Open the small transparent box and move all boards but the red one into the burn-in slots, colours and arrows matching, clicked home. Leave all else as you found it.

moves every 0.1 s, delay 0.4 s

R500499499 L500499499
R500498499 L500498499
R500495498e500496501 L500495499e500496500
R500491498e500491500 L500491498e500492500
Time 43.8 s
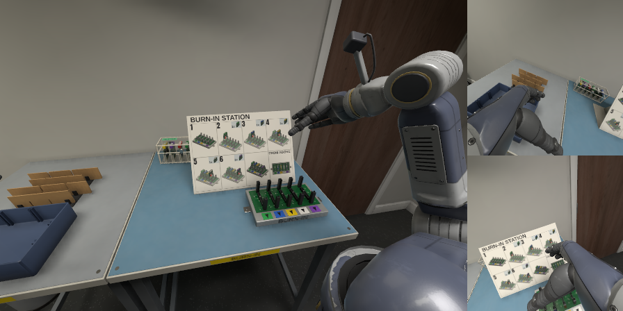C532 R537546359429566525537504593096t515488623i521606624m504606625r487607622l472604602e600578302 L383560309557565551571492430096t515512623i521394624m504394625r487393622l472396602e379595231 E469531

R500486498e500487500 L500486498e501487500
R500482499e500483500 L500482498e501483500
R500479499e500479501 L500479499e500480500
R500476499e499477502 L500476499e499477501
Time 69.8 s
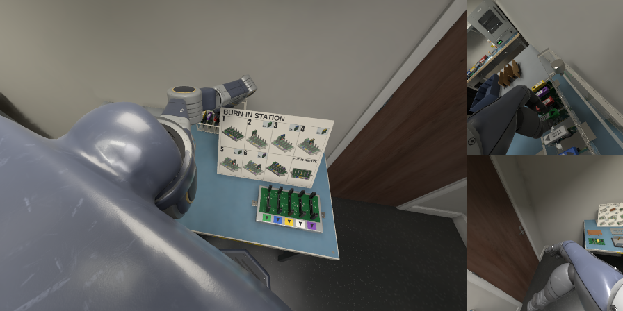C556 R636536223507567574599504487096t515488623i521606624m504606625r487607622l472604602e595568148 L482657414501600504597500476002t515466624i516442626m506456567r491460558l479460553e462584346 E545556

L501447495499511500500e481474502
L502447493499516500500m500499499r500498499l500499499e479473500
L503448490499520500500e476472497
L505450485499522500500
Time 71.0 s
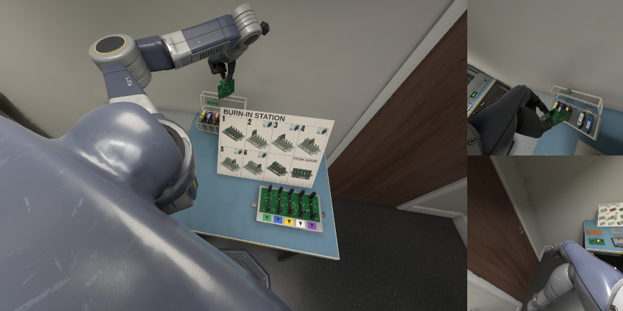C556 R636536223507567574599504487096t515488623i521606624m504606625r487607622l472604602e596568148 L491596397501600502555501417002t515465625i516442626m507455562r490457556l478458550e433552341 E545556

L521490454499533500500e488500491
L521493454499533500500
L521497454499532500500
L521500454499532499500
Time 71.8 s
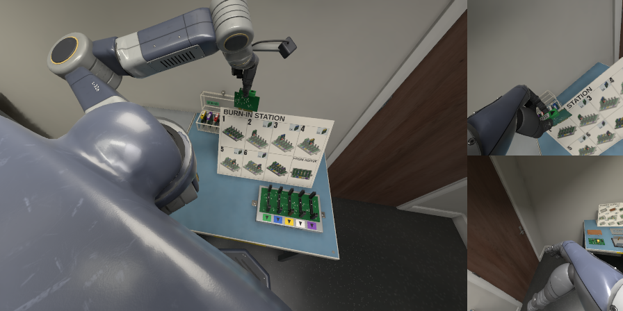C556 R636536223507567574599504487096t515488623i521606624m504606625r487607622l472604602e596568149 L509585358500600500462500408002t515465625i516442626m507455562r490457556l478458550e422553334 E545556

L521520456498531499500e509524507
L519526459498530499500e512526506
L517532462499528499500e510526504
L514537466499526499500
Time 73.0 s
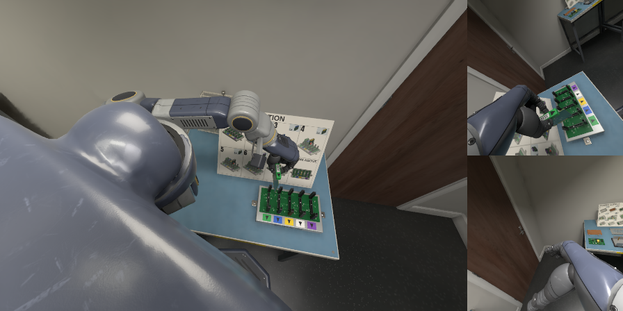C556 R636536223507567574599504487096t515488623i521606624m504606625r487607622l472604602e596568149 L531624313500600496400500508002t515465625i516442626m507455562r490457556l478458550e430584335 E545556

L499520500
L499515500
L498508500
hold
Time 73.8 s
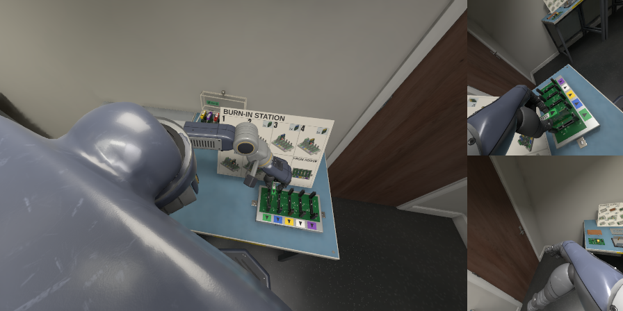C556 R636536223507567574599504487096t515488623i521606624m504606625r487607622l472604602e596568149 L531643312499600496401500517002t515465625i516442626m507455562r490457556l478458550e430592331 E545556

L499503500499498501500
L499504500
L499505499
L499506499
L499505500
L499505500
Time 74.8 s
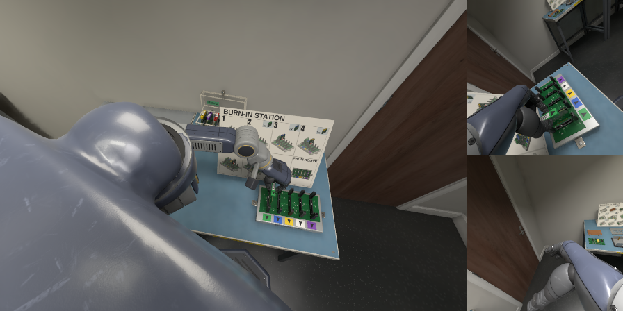C556 R636536223507567574599504487096t515488623i521606624m504606625r487607622l472604602e596568149 L532647312498600496401499515002t515465625i516442626m507455562r490457556l478458550e430594330 E545556

L499505500
L498505500
L498506500
L499506500
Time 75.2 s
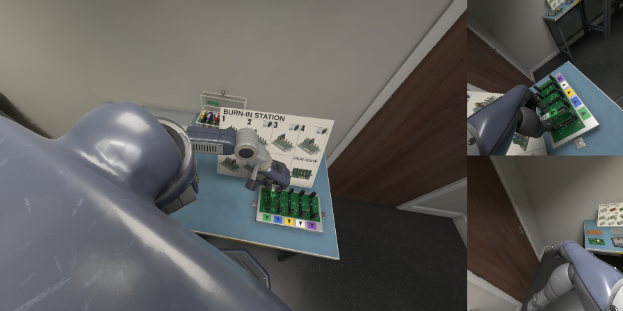C556 R636536223507567574599504487096t515488623i521606624m504606625r487607622l472604602e596568149 L532649312498600495401499515002t515465625i516442626m507455562r490457556l478458550e430595329 E545556

L499505499
L499504499
L499505500
L499505500
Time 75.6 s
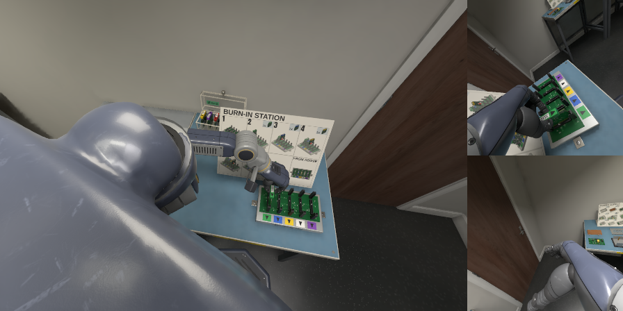C556 R636536223507567574599504487096t515488623i521606624m504606625r487607622l472604602e596568149 L532652312498600495401499515002t515465625i516442626m507455562r490457556l478458550e430596328 E545556

L499505500
L499505500
L499499500
hold
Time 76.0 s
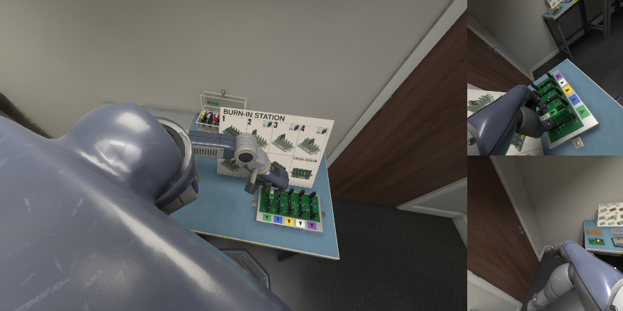C556 R636536223507567574599504487096t515488623i521606624m504606625r487607622l472604602e596568149 L532655312498600495401499515002t515465625i516442626m507455562r490457556l478458550e430597328 E545556

hold
hold
hold
hold
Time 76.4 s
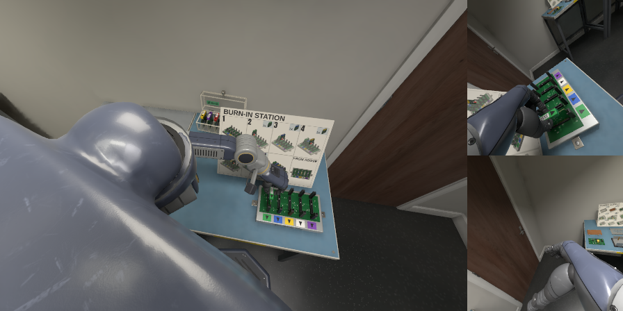C556 R636536223507566574599504487096t515488623i521606624m504606625r487607622l472604602e596568149 L532655312498600496401499515002t515465625i516442626m507455562r490457556l478458550e430597328 E545556

L499497499
L499494499
hold
L499495499
hold
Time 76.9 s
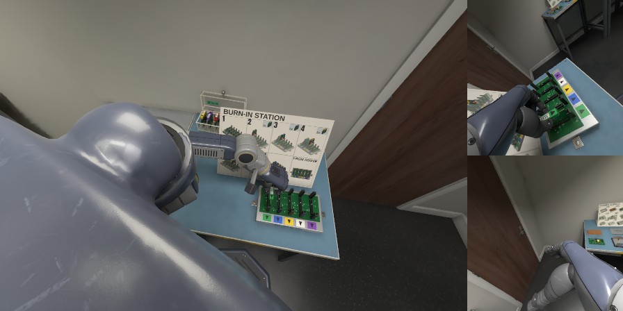C556 R636536223507567574599504487096t515488623i521606624m504606625r487607622l472604602e596568149 L532655312498600496401499515002t515465625i516442626m507455562r490457556l478458550e430597328 E545556

hold
hold
hold
L499500500
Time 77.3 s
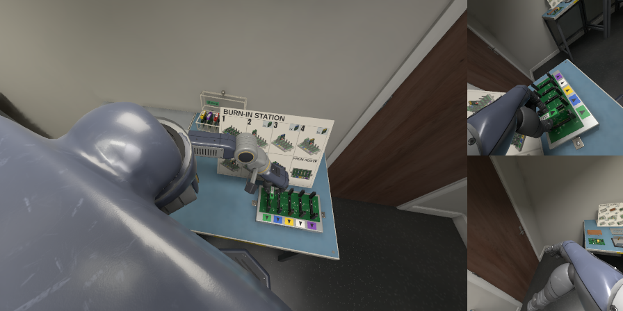C556 R636536223507566574599504487096t515488623i521606624m504606625r487607622l472604602e596568149 L532653312499600496401499515002t515465625i516442626m507455562r490457556l478458550e430597328 E545556

L499501501
hold
hold
hold
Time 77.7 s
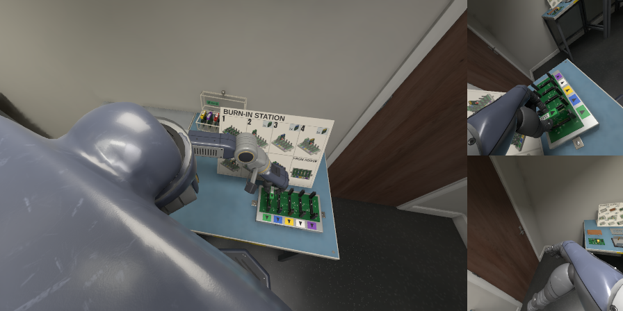C556 R636536223507567574599504487096t515488623i521606624m504606625r487607622l472604602e596568149 L532654312498600495401499515002t515465625i516442626m507455562r490457556l478458550e430597328 E545556

L499501499
L499503499
L499504500
L499505500
L498506499
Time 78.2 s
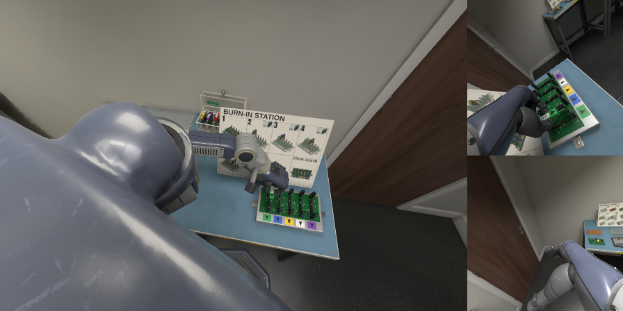C556 R636536223507567574599504487096t515488623i521606624m504606625r487607622l472604602e596568149 L532654312498600496401499515002t515465625i516442626m507455562r490457556l478458550e430597328 E545556

L498507500
L499509500
L499500500500500500500t502486495i502512496
hold
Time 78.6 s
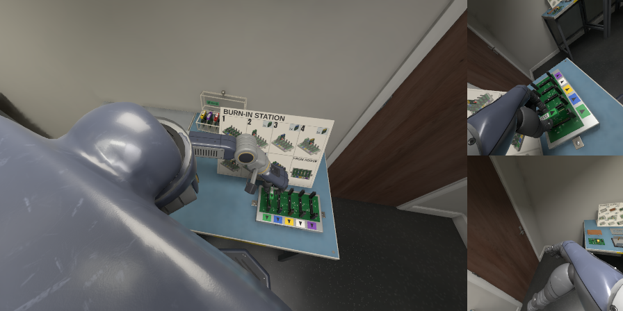C556 R636536223507566574599504487096t515488623i521606624m504606625r487607622l472604602e596568149 L532655312499600495401499515002t515465625i516442625m507455562r490457556l478458550e430598328 E545556

Lt501487496i502513496
L499500500
hold
hold
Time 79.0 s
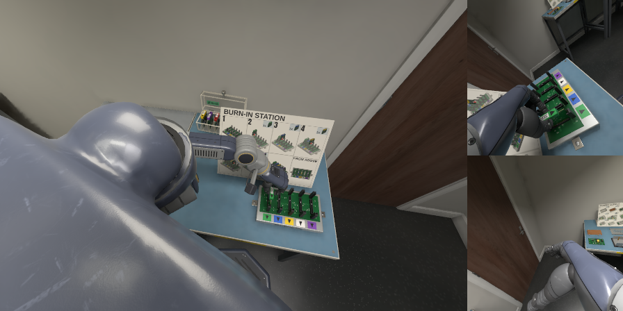C556 R636536224507566574599504487096t515488623i521606624m504606625r487607622l472604602e596568149 L532655312499600496401500514002t515466625i516442625m507455562r490457556l478458550e430598328 E545556

L499498500
L499495500
L499495500
hold
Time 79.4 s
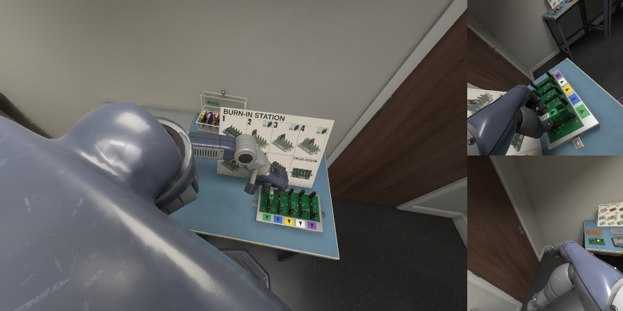C556 R636536223507566574599504487096t515488623i521606624m504606625r487607622l472604602e596568149 L532655312499600495401500514003t515466625i516442626m507455562r490457556l478458550e430598328 E545556

hold
L499497500t501490497i502510496
Lt500497499i500504499
L499498500t500501500i500499500
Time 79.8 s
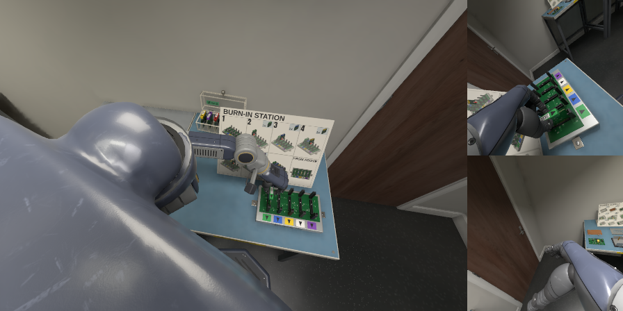C556 R636536223507567574599505487096t515488623i521606624m504606625r487607622l472604602e596568149 L532655312499600495401499515003t515466625i516442626m507455562r490457556l478458550e430597327 E545556

Lt500502500i500498500
Lt500503500i500497500
Lt500504500i499496500
Li499496500m500500501
Lt500501500m500500502r500501502l500501503
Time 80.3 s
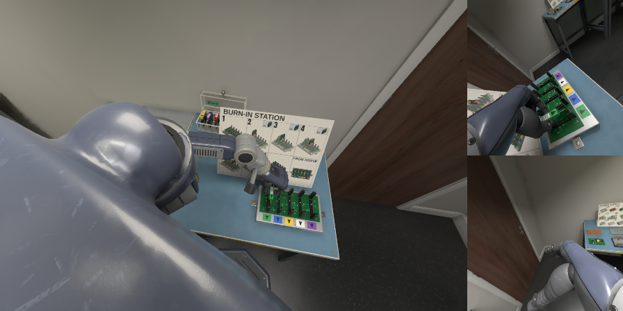C556 R636536223507567574599504487096t515488623i521606624m504606625r487607622l472604602e596568149 L532655312499600495401500514005t515467625i516441626m507455562r490457556l478458550e430597328 E545556

L498494499i500499500m500502507r500502506l501503504
L498484499m500503506r500502504l501502506
L498473501500497500500m500501507r500502506l500501503
L499462502500492500500t500499500r500501505l500500502
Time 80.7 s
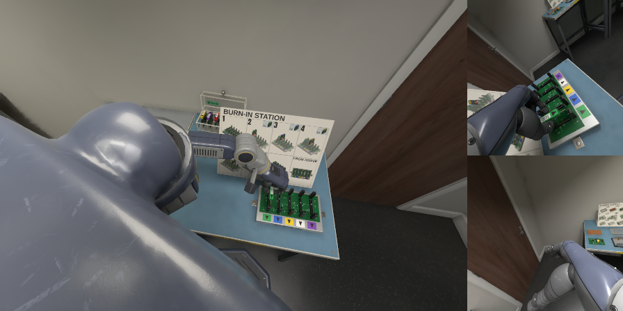C556 R636536223507567574599504487096t515488623i521606624m504606625r487607622l472604602e596568149 L532654312499600496401500514010t515471625i515437626m507455563r490457556l478458550e430597328 E545556

L497454506501486500500m499499504r500501505l500500502
L495451512501481500500r500500502
L493452519500478500500m500500502r500500501
L490456527500475500500l500500502e499485507
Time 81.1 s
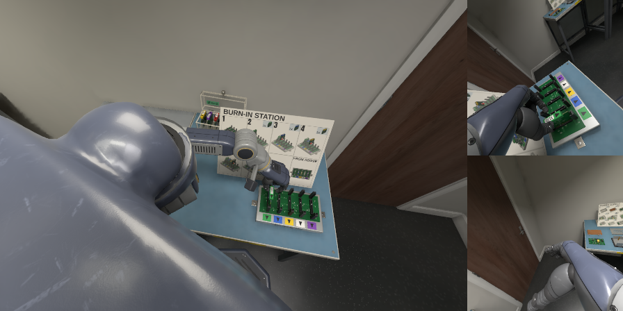C556 R636536223507567574599504487096t515488623i521606624m504606625r487607622l472604602e596568149 L532645312499600495401500511009t515471625i515436626m507457570r490459562l478461556e429594329 E545556

L488462534501473501500m500500501r500500501e498482509
L486468540501471501500e498483507
L485475544501469500500e498486505
L484482547501467500500e500488505
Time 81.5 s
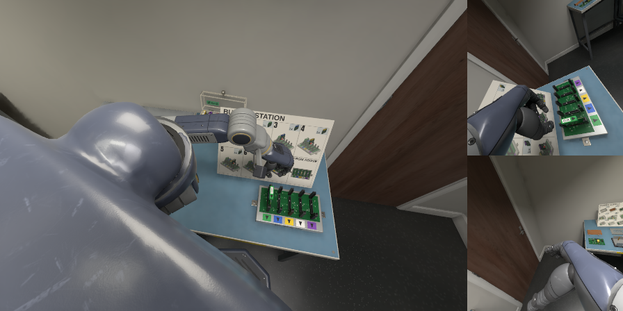C556 R636536223507566574599504487096t515488623i521606624m504606625r487607622l472604602e596568149 L529624319501600496402500481009t515470625i515436626m506457573r490460565l478461558e428590331 E545556

L484487548501467501500e504490507
L484490548501467501500e507489509
L484492547501467501500e510490510
L485492546501467501500e513488512
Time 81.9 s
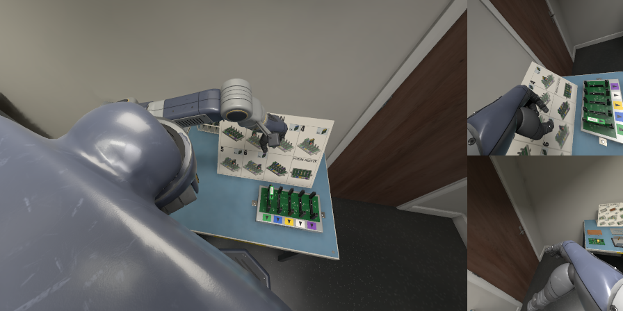C556 R636536223507567574599504487096t515488623i521606624m504606625r487607622l472604602e596568149 L523612337502600498420500439009t515470625i515436626m506457574r490460566l478461559e427584333 E545556

L485493546501467501500e516487513
L485494546501467501500e518489513
L484494546500467500500e519490512
L484495546500467500500
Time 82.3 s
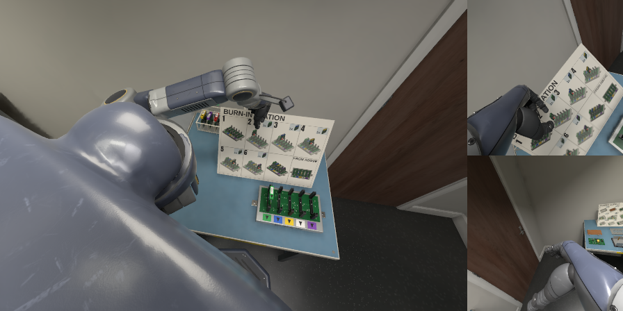C556 R636536223507567574599504487096t515488623i521606624m504606625r487607622l472604602e596568149 L517607358501600499460500408009t515470625i515436626m506457574r490460566l478461559e431579337 E545556

L484498547501467500500
L484500547501468500500
L485510545501468500500e526496510
L487525540501468500500e527502508
